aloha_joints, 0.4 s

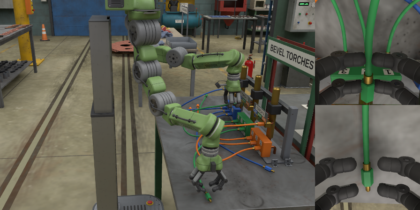R joints 65 8 30 62 138 120 72, 278 -627 26, 0 -5 -100, 100 4 0, 23, tips 19 -19 130, 18 19 130, -18 19 130, -18 -19 131. L joints -36 25 49 28 42 -124 -13, 537 -122 151, 4 1 -100, 2 100 1, 4, tips 19 11 129, 18 -9 130, -18 -12 128, -18 14 129. Torso joints 817. Base. Camera -38 -1585 738, 12 93 -36, 99 -13 1
[-0.622, 0.431, 0.855, 0.487, 0.727, -2.168, -0.219, 0.03, 0.019, 0.011, 0.129, 0.018, -0.009, 0.130, -0.018, -0.012, 0.128, -0.018, 0.014, 0.129, 1.130, 0.132, 0.521, 1.082, 2.410, 2.089, 1.259, 0.18, 0.019, -0.019, 0.130, 0.018, 0.019, 0.130, -0.018, 0.019, 0.130, -0.018, -0.019, 0.131, 0.817, 0.000, 0.000, 0.000]

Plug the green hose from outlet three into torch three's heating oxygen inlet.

[-0.613, 0.475, 0.812, 0.472, 0.713, -2.142, -0.241, 0.00, 0.019, -0.004, 0.120, 0.018, 0.015, 0.113, -0.018, 0.008, 0.115, -0.018, -0.009, 0.115, 1.127, 0.128, 0.472, 1.082, 2.457, 1.999, 1.295, 0.18, 0.019, -0.019, 0.130, 0.018, 0.019, 0.130, -0.018, 0.019, 0.130, -0.018, -0.019, 0.130, 0.817, 0.000, 0.000, 0.000]
